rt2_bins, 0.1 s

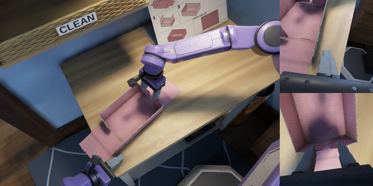R 568 -14 854, 1 11 -99, 100 1 1, 53. L 461 249 805, 2 -82 -57, -100 -2 0, 0. Base. Camera 262 271 1618, 38 -29 -88, -68 -73 -5

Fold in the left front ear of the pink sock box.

0 128 128 128 128 128 128 108 138 126 129 128 128 128 255 128 128 128
